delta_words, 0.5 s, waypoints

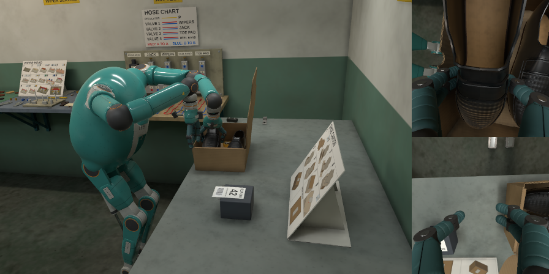R -83 544 1318, 0 100 1, 21 0 98, 52, tips 0 -35 145, 12 34 146, -12 34 147. L -8 636 1560, -8 93 37, 98 13 -11, 75, tips 0 50 146, 12 -40 146, -12 -43 147. Base. Camera 735, -2 37 93, 100 6 0

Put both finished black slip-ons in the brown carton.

R right 0t500501500i500500500m500500499 L down 56 away 8 tipnear 16 tipleft 2 close 15t500472497i500522497m500522497 B500500500
